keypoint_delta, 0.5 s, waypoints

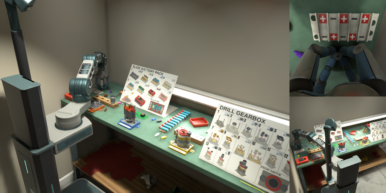R -354 770 1880, 0 100 0, -11 0 99, 22, tips 0 -20 158, 20 0 158, 0 21 158, -21 0 158. Base. Camera 791, 1 41 91, 100 -1 0

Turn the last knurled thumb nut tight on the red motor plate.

R500501500498499517502499483t500509496i487500494m500488494r513500494 B500500500
